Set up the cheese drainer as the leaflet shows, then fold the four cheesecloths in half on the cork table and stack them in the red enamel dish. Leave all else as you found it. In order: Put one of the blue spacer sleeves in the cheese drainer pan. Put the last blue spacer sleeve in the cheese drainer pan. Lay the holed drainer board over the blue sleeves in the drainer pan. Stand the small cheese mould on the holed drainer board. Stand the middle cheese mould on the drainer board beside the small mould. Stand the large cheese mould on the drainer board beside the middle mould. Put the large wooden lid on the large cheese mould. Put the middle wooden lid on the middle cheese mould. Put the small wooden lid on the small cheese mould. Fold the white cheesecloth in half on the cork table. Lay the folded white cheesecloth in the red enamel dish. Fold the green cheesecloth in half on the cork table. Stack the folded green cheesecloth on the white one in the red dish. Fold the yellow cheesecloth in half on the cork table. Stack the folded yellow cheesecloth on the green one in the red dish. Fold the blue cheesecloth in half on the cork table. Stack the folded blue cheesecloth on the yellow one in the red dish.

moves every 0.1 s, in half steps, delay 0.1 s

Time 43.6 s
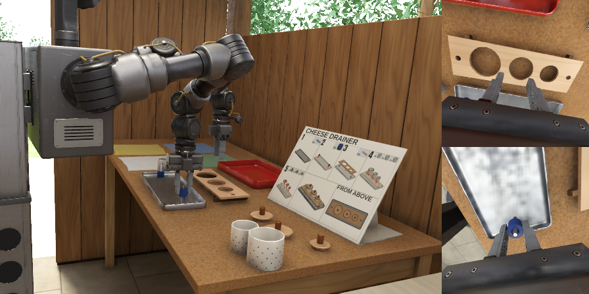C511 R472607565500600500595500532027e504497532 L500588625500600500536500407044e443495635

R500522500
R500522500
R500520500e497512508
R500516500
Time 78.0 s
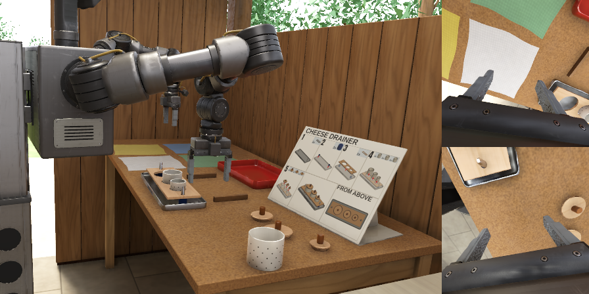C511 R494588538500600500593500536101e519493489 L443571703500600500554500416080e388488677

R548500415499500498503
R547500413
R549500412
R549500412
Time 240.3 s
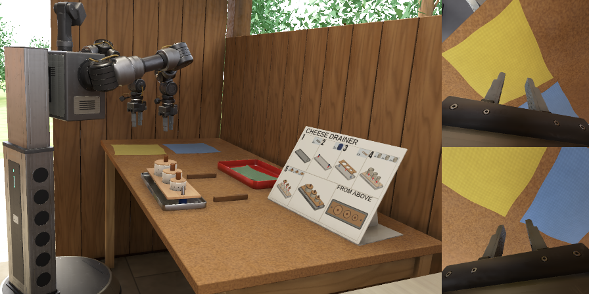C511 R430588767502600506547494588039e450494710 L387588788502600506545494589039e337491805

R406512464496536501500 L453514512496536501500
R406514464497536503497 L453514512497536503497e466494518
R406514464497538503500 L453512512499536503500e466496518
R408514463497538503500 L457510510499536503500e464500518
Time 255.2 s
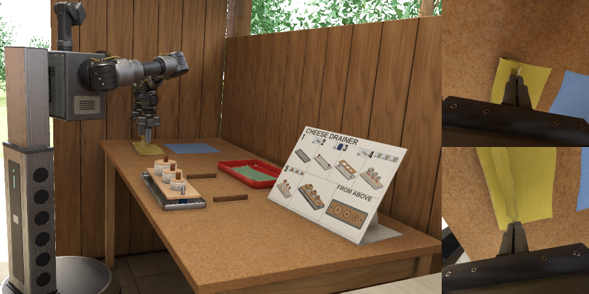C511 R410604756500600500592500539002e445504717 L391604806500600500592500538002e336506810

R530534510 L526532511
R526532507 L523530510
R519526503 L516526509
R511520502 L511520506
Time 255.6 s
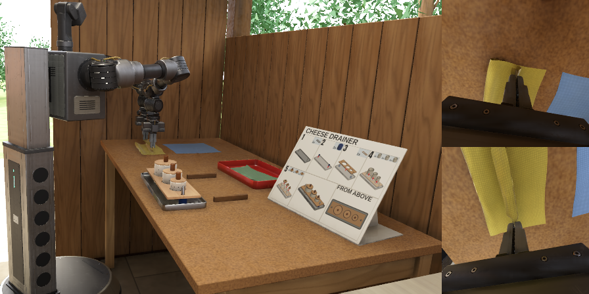C511 R415610758500600500592500539002e447509717 L396610808500600500592500538002e341512807

R509516501 L506514504
hold
L501504502
R502500499
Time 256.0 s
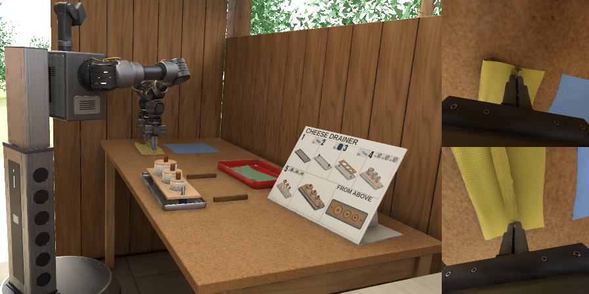C511 R416613759500600500592500539002e447511717 L398613809500600500592500538002e343514806

hold
L498498501
R499498498500500500512 L498498501500500500512
hold
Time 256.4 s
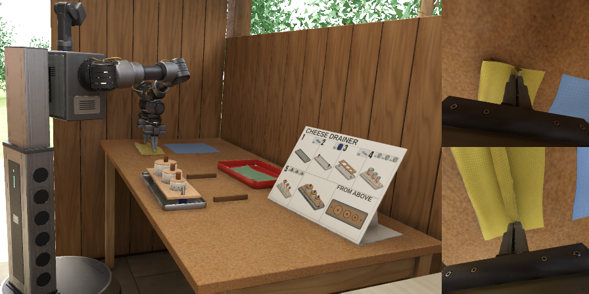C511 R417613759500600500592500539002e447511717 L398614809500600500592500538002e343515806

hold
hold
R500498500500500500516 L500498500500500500516
L500496500
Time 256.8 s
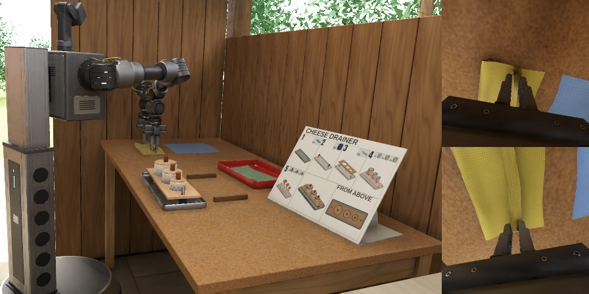C511 R417613759500600500592500539021e447511717 L398613809500600500592500538021e343515806

R500492500500500500516 L500492500500500500516
R498486501 L499486498
R496476500 L497476497e499476498
R494466496 L494464496
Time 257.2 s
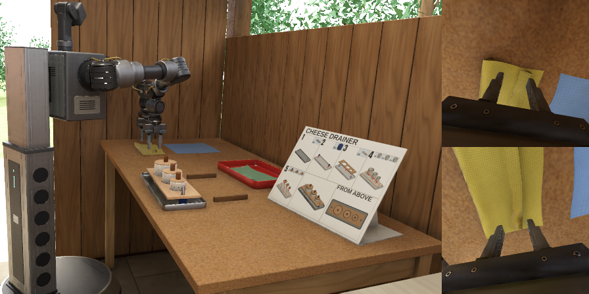C511 R417611759500600500592500539044e447510716 L398611809500600500592500538044e343513806

R489456494 L490456495
R484450493 L483450494
R477450490500500500503 L476450492500500500503
R472454489 L471454488
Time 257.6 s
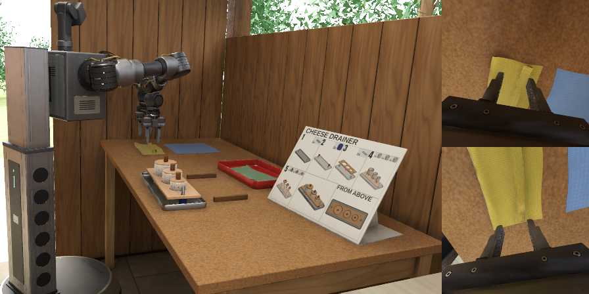C511 R415604758500600500592500539044e447504715 L396604808500600500592500538044e340506807

R469464486 L469464486
R467472487 L469472486
R471482488 L472482489
R479490491 L479490491
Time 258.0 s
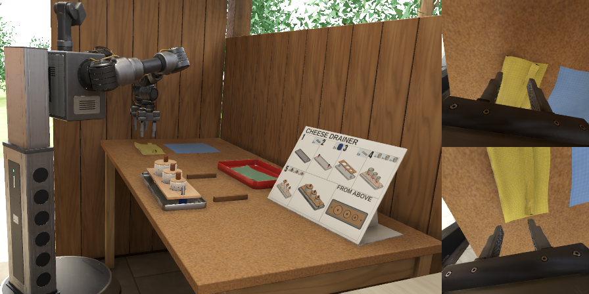C511 R408595755500600501592500539047e446499715 L389595805501600500592499538047e334500810

R488496496 L487494494
R495498498
hold
hold
hold
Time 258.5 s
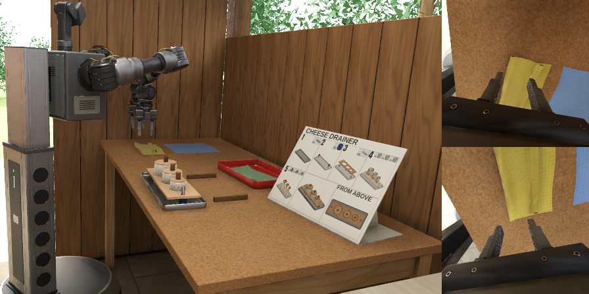C511 R405594754500600500592500539047e445498716 L387594805500600500592500538047e331499812

R503508501500500500493 L504508500501500502493
R508518503500500500481 L510516503501500502481
R512528504 L517526506
R516534507500500500468e500516504 L523534508500500500471
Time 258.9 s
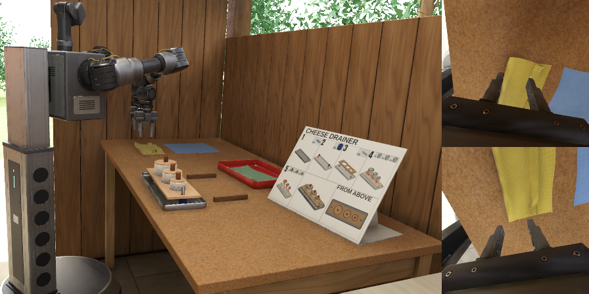C511 R406597754500600500592500539038e445499716 L388596805500600500592500538036e333500811

R516542509e497524508 L527542509
R516546509500500500484 L528544511499500498485
R516548507 L527548509
R515548505 L524548508
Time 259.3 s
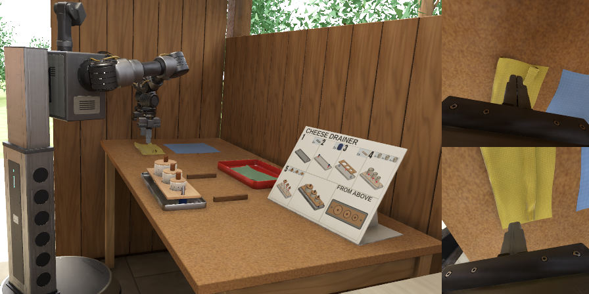C511 R410605756500600500592500539000e445504717 L393605807500600499592500538000e338507809

R510544503 L517546504
R503538503 L508538503
R499526503 L503530501
R500520500 L500522500
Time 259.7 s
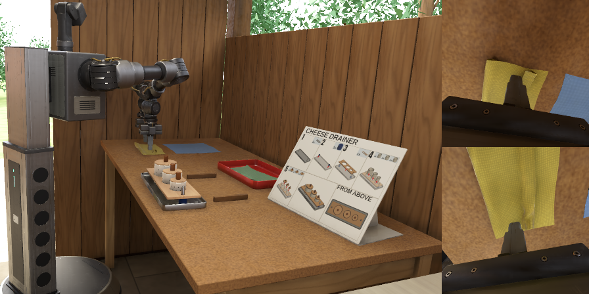C511 R411614757500600500592500539000e446511718 L396614808500600499592500538000e342514807

R500514500 L500516500
R499514498 L500512500
R499510498 L500510500
R500508500 L500508500
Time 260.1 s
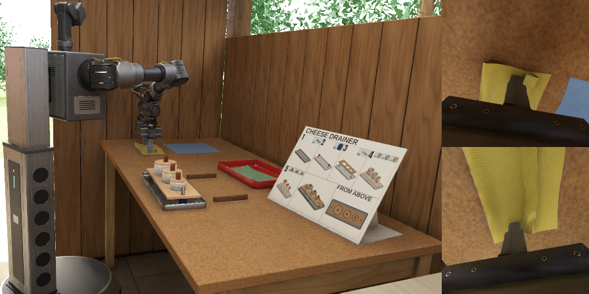C511 R411617757500600500592500539000e445514718 L396617808500600500592500538000e343517806

R500504500
R500502500500500500512 L500502500500500500510
R505502502 L503504501
R510502505500500500520 L507504502500500500513
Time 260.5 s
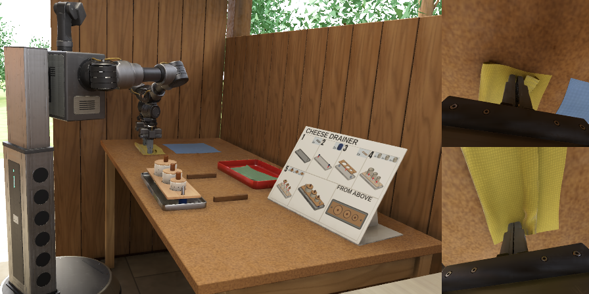C511 R412618757500600500592500539008e445515718 L396618808500600500592500538009e343517806

R513502506 L508502503
R510502505500502500508 L510502505500500500507
R510502505 L510504505
R510502505500500500509 L508504503500500500507
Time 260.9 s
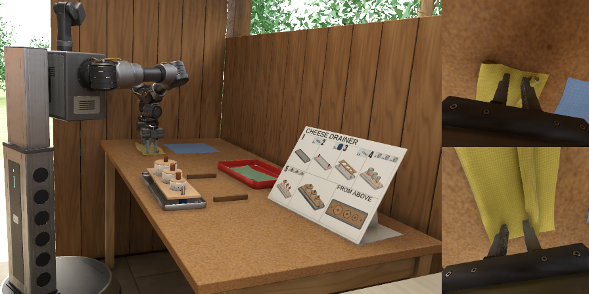C511 R413618758500600500592500539028e446515718 L398618809500600500592500538022e344518805

R513502506 L508504503
R513502506500500500508 L508502503500500500507
R512502504 L509504505
R510502505500500500509 L509504505500500500507
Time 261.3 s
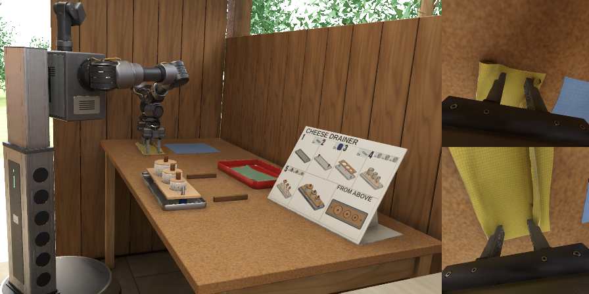C511 R415618759500600500592500539045e446515718 L399618809500600500592500538036e345518804

R510502505 L509504505
R510502505500500500508 L510504505500500500507
R510502505 L510504505
R510502505500500500509 L508504503500498500507
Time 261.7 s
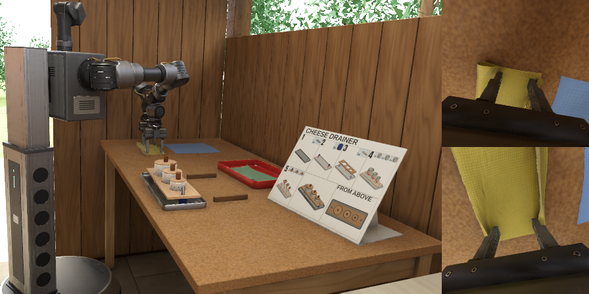C511 R417618759500600500592500539061e447514717 L401618810500600500592500538048e347519803

R512502504 L508504503
R512502504500500500508 L508504503500500500507
R510502505 L510504503
R510502505 L508504503
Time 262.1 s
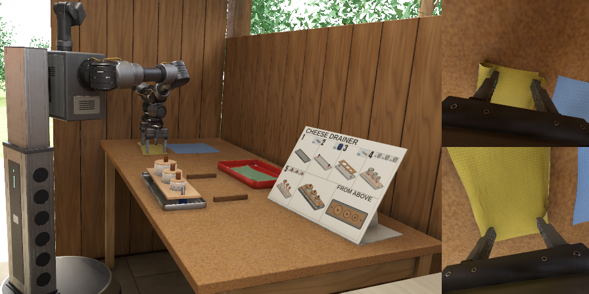C511 R419618760500600500592500539078e447514717 L402618811500600500592500539061e348519802

L506504504
L503502503
R501496502 L501496502
R500488500 L500488500
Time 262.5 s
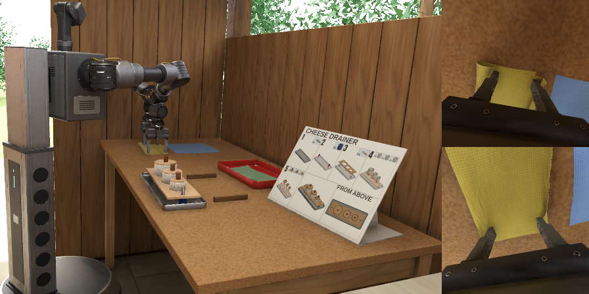C511 R420618760500600500592500539078e447514717 L403618811500600500592500538061e349519801

R497474499 L497476499e496472506
R492464497500500500490 L494464496500500500490
R484456493 L485456495
R477454492500500500482 L477454492
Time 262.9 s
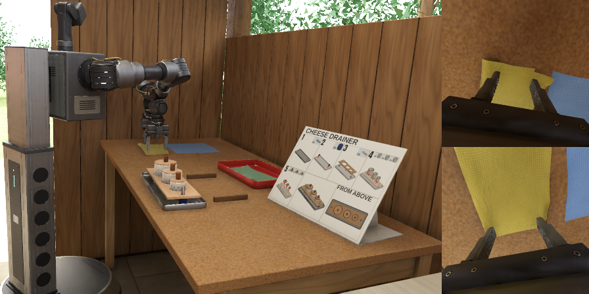C511 R419612760500600500592500539078e448511716 L403612810500600500592500539052e348515802

R472456489 L470454488500500500508
R467460487500500500486 L466458485500500500494
R466468483 L466468485
R469476486 L471478486
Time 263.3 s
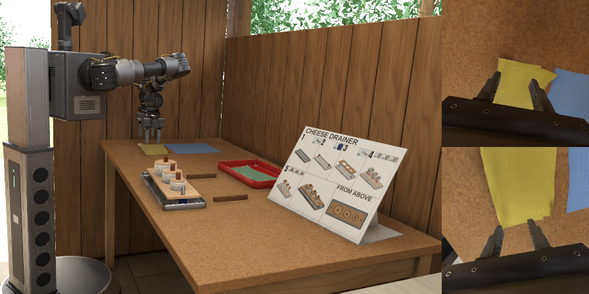C511 R414603758500600500592500539046e447505716 L396603808500600501592500539047e342507806

R475486491 L477486490
R483494494 L483492494
R492498497
hold
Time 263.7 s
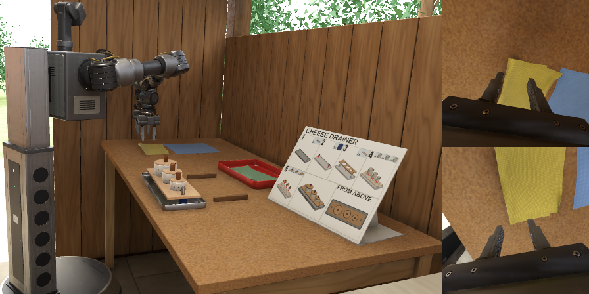C511 R409601756500600500592500539046e446502716 L392601806500600500592500539046e337504809

L499500498
hold
hold
hold
R494516496500500500512 L494516496500500500518
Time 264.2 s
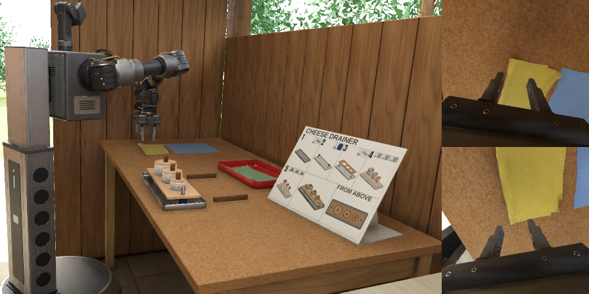C511 R409601756500600500592500539046e446502716 L392601806500600500592500539046e337504809

R488534492500500500523 L488534492500500500536
R483552489e489534515 L484552491
R486560491 L484560493
R491556493 L489556494
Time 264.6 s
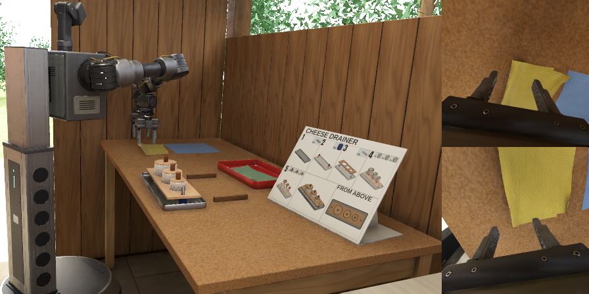C511 R407607754500600500592500539069e445507718 L390607805500600500592500539073e336508810

R497542497 L495542498
R499526498 L500526500
R500516500 L502518499
R499510498 L500510500
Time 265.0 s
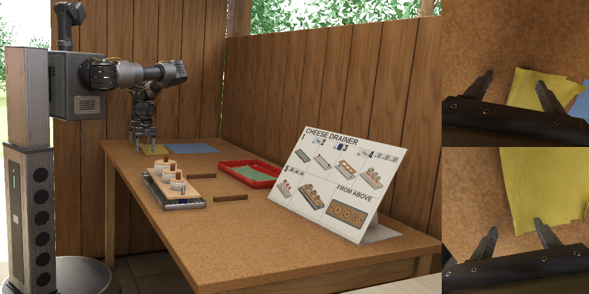C511 R406616754500600500592500539069e444513719 L388616804500600500592500539082e336515811

R500508500 L499508498
R500506500
L500502500
L500502500
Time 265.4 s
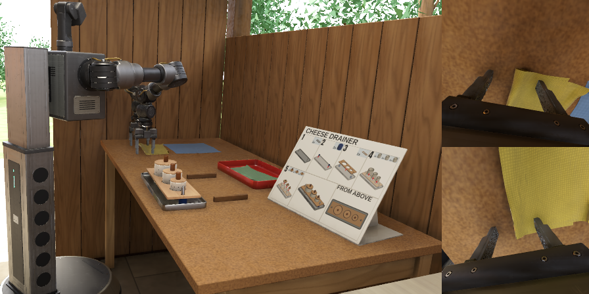C511 R406618754500600500592500539069e444515720 L389618804500600500592500539082e337516810

hold
R500502500500500500494 L500502500498500501493
hold
L497502499
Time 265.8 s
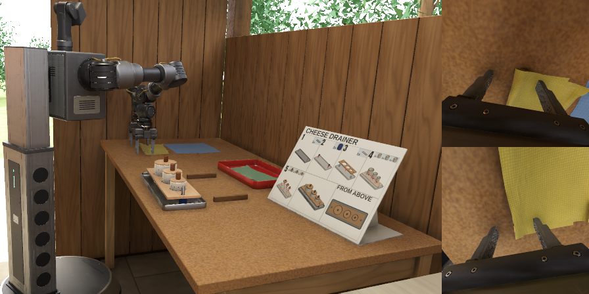C511 R406618754500600500592500539063e444515720 L389618804500600500592500539082e337516810

hold
hold
hold
R499502498498500501493 L497502499501500502492
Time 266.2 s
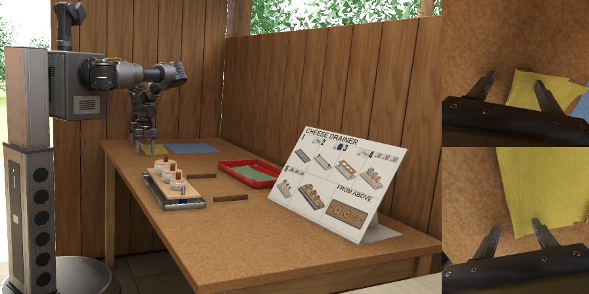C511 R406618754500600500592499539063e444515720 L389618804500600500592500539075e336516811

hold
hold
R498502501
R498502501501500502494 L497502499498500501492
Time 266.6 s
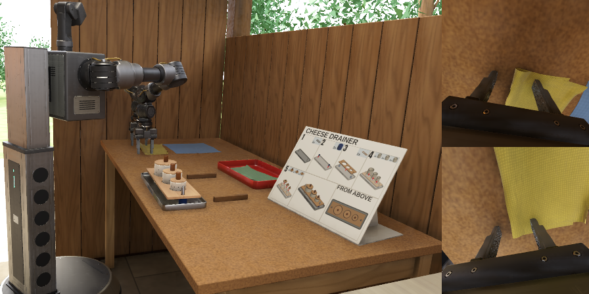C511 R406618754501600500592500539056e444515720 L388618804500600501592500539067e337516810

hold
R497502499 L497502499
hold
R497502499500500500493 L497502499500500500492
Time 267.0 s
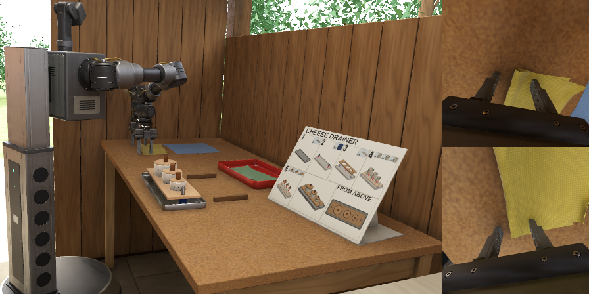C511 R406618754500600500592500539050e444515720 L388618804500600500592500539059e336516811

hold
L497502499
L497502499
R498502501498500501493 L497502499499500503492
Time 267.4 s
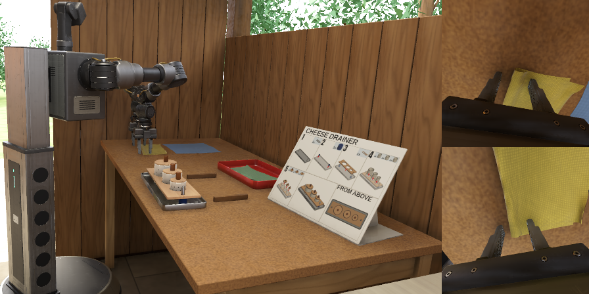C511 R406618754501600500592499539044e444515720 L388618804501600500592499539051e336516811

L497502499
R497502499
hold
R497502499501500502494 L497502499500500500492
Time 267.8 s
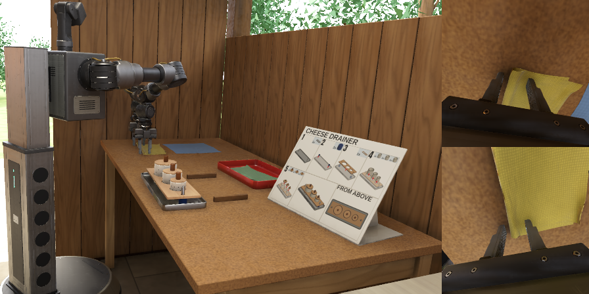C511 R406618753501600500592499538037e443515720 L388618804500600500592500539044e336516811

L496502500
hold
hold
R500502500500498500493 L497502499500500500492
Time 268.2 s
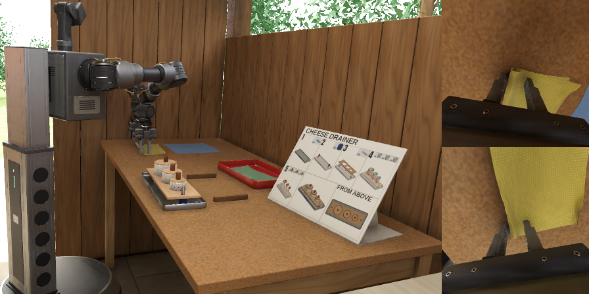C511 R405618753501600500592499538031e444515720 L387618804500600500592500539036e336516811

hold
R497502499
hold
R498502501499500503492 L497502499499500503490
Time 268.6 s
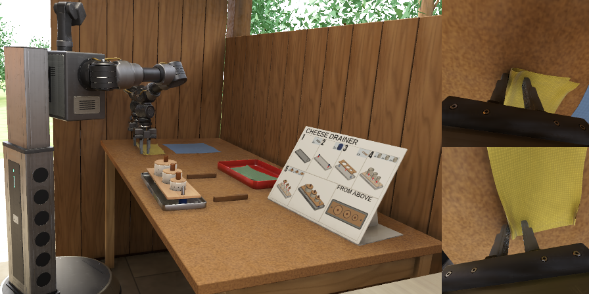C511 R405618753501600500592499539024e444515720 L387618804501600500592499539028e335516811

L497502499499500503490
hold
L498502501500500500500
R497502499500500500494 L497502499500500500492
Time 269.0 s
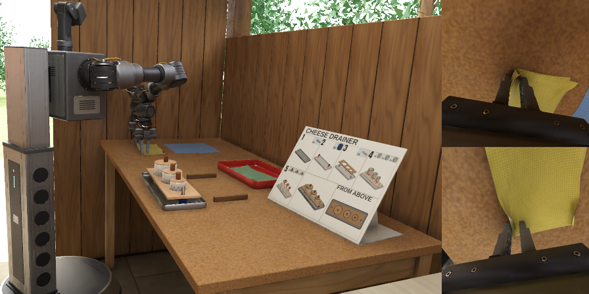C511 R405618753500600500592500539016e444515720 L387618804500600500592500539018e336516811

hold
hold
R500502500
R500502500500500500496 L498502501500500500496
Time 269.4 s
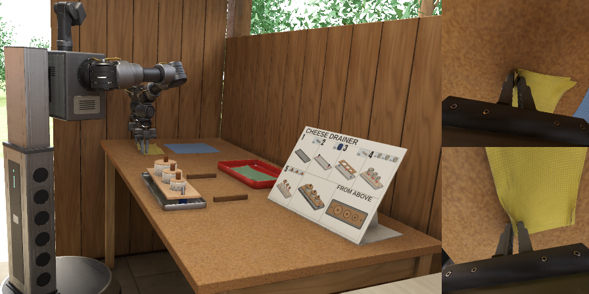C511 R405618753500600500592500539011e444515720 L387618803500600500592500539010e335516811

L497502499
L497502499500500500504
hold
hold
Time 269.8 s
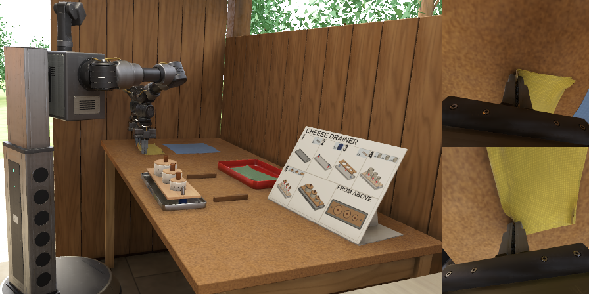C511 R405618753500600500592500539004e444515720 L386618803500600500592500538004e335516811

R500502500500500500495 L500502500498500501495
hold
hold
hold
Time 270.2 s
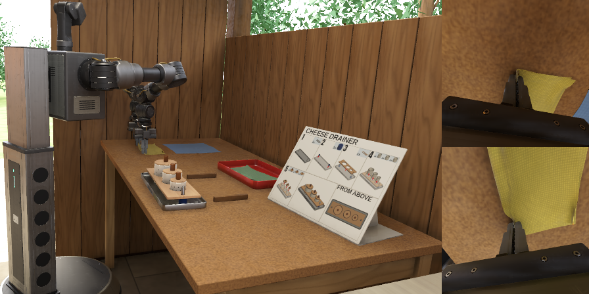C511 R405618753500600500592500539002e443515720 L386618803500600500592500538002e335516811

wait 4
R505492502 L503492503
R510480503 L508482503
R513466506 L513466506e510468492
R516454507 L517454506e508464493
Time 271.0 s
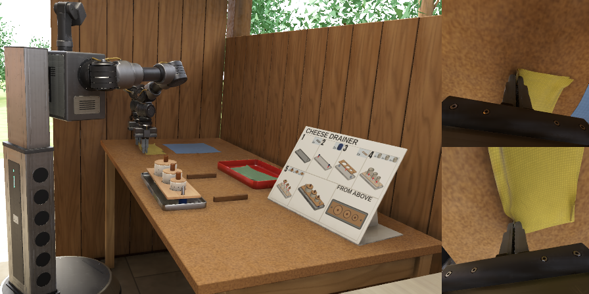C511 R406616754500600500592500539002e444514720 L387616804500600500592500539002e335515811

R520444507 L520442507e509460490
R523440508 L520440507
R523438510 L521438509
R521438511 L521438511
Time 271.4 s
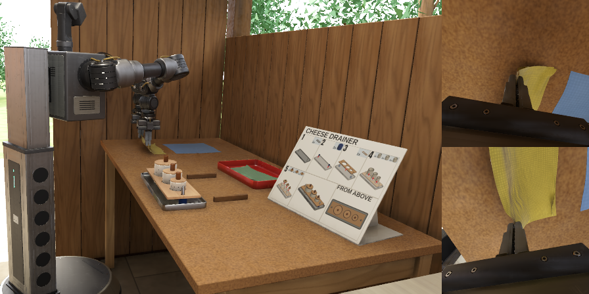C511 R410605755500600500592500539002e446505717 L391606805500600500592500538002e337507810

R523438510 L523438508
R524440512 L521438509502498499500
R530442516502494499500 L519438510504492499500
R538450521503488497500 L516444513504488499500
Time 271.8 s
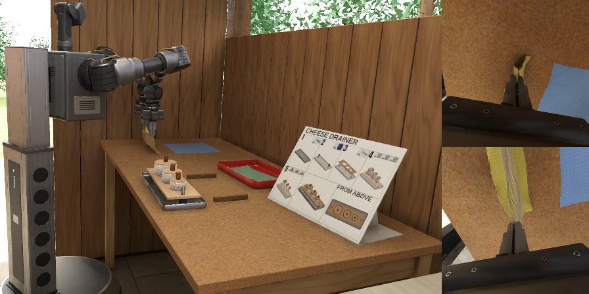C511 R415593758500600500592500539002e447496713 L395593807500600500592500539002e338499807

R543464526505482496500e499466487 L511460513505482496500
R544478530507478495500 L507474512507478495500
R541488533506478493500 L503484512507476495500
R539494534508478493500 L502488510507478495500
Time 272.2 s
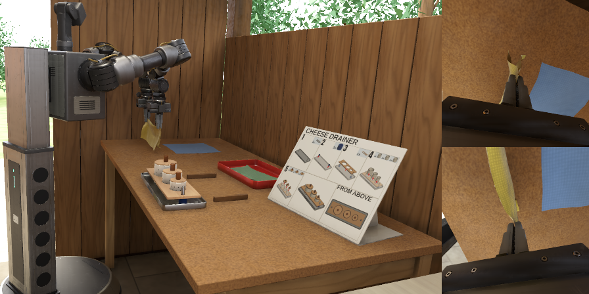C511 R423585763502600503587497549002e447490711 L398584810502600504587496549002e338495806

R537494533509476494500 L501490508506478493500
R538494532509476494500 L503490507506476493500
R539492534507476495500 L503488507507476495500
R537492535506478493500 L504490505507478495500
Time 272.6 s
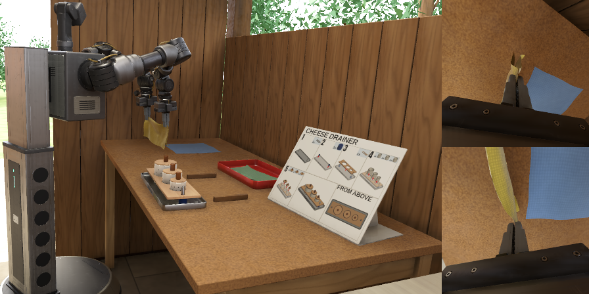C511 R431583770505599509577490563002e447489711 L398582812506599509577490563002e336494807

R536492537508478493500 L504490505509478494500
R534492538508476493500 L504490505509476494500
R534492538507476495500 L504490505507476495500e502490495
R532490539507476495500 L505492502506476493500e505484491
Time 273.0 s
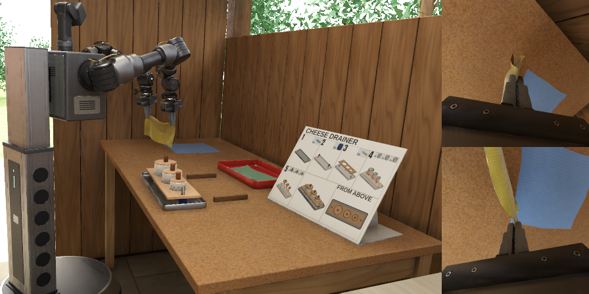C511 R438582777508599515565484574002e446489711 L399580813507599515566484574002e336493807

R532490539509478494500 L507492502506478493500e508476486
R532490537508478493500 L507492502507478495500
R531490540509476494500 L507492502507478495500
R529490540507476495500 L507494502507476495500
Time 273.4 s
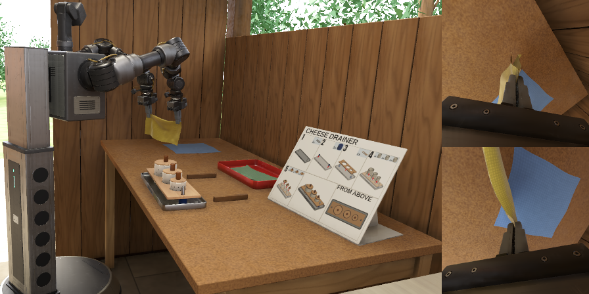C511 R445580785508597521552478583002e445489713 L400578813508597521552478582002e338490804

R529490542507478495500 L509494501506476493500
R528488543508478493500 L509494501509476494500e514492486
R527488541508476493500e494516511 L509494501509478494500e516482481
R524488540509476494500e494520513 L511492500507478495500e520484479
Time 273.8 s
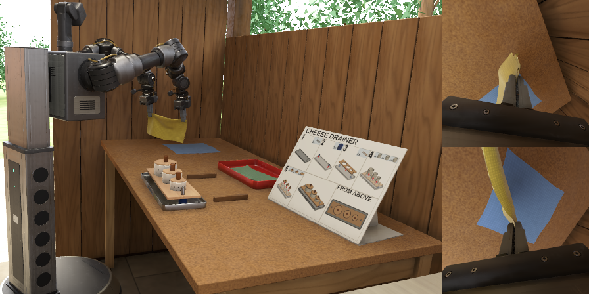C511 R451578794508596526537472589002e443490715 L402577814508596527537472589002e340489802

R524490534507480495500 L511494500505480496500
R518492529505484496500 L511496500505484496500
R511494523503488497500 L506498500505488496500
R507494517503492497500 L503496501503490497500
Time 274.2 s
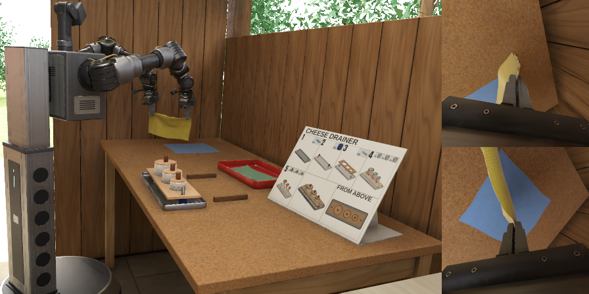C511 R456576801507595532522467592002e441493718 L404576814507595532523468592002e344487799

R504496509 L502498499
R501498504502498499500
hold
hold
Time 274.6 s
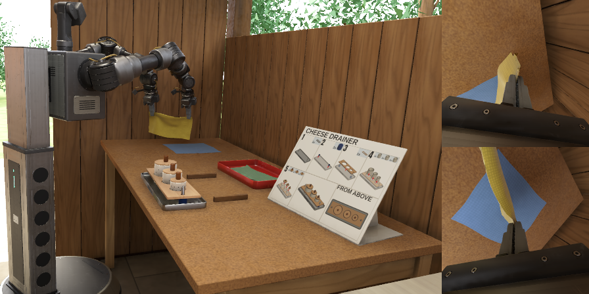C511 R457575803507594533519466592002e440494719 L405575814507594533519466592002e344488798

hold
hold
hold
L497498499
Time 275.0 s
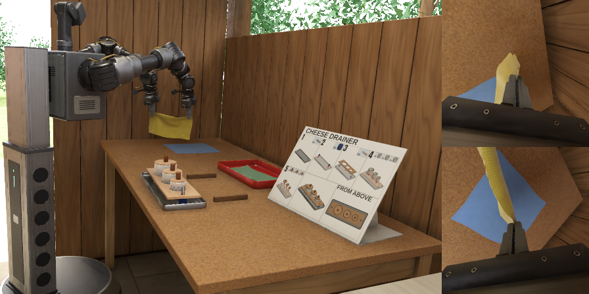C511 R457575803507594534518466592002e440494719 L405575814507594533519466592002e344488798

hold
hold
hold
B500500498
